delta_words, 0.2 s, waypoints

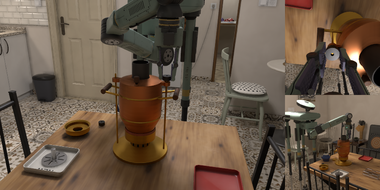R 82 226 796, 0 100 0, -100 0 8, 26. Base. Camera 522, 0 35 94, 100 -1 0

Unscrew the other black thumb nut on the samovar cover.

R right 0 ccw 18 open 11 B500500500
